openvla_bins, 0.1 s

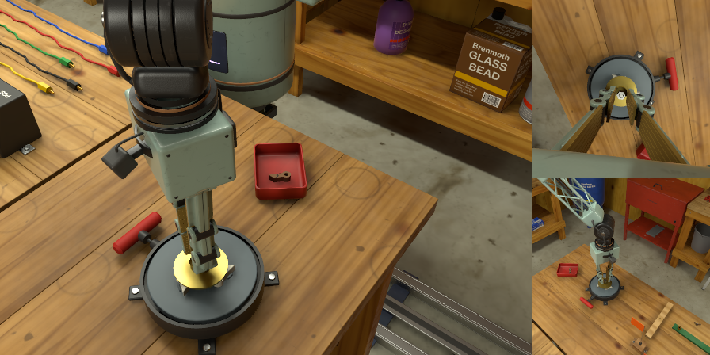R -93 97 706, 1 71 70, -47 -62 63, 26. Camera 660, -1 -71 -70

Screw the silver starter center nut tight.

128 128 128 128 106 106 38
